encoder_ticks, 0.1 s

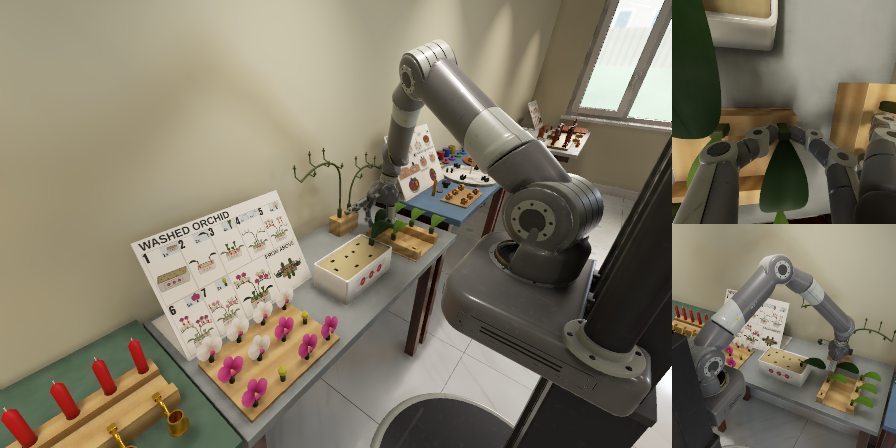R joints 14 54 -26 92 33 50 -80, 594 -298 62, 13 10 -99, 99 1 13, 11, tips 0 -18 175, 30 115 165, 0 16 177, -30 115 165. Torso joints 752. Base. Camera 24 621 642, 56 -67 -48, -76 -65 3
2212,2660,1751,3095,2422,2619,1136,11,0,-18,175,30,115,165,0,16,177,-30,115,165,752,0,0,2048

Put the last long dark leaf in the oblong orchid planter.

2204,2635,1741,3101,2401,2640,1144,0,0,9,161,30,108,170,0,-27,151,-30,107,170,752,0,0,2048
